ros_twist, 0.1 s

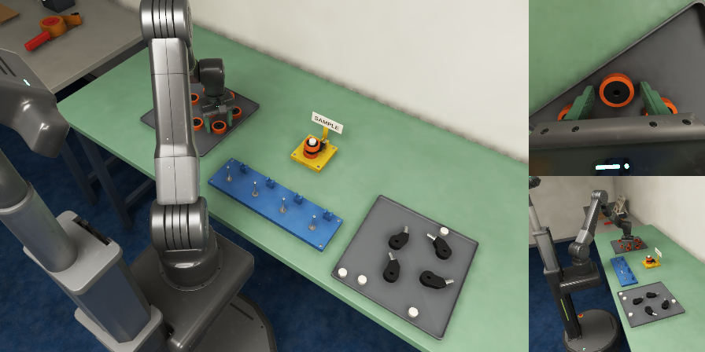R 511 270 21, 0 0 -100, -86 52 0, 68. Base. Camera -233 -420 982, 52 35 -78, 57 -82 1

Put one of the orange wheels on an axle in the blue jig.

twist: {linear: {x: -0.004, y: -0.002, z: -0.006}, angular: {x: 0.00, y: 0.00, z: 0.00}}
gripper: {position: 0.036}
cmd_vel: {linear: {x: 0.000, y: 0.000}, angular: {z: 0.00}}
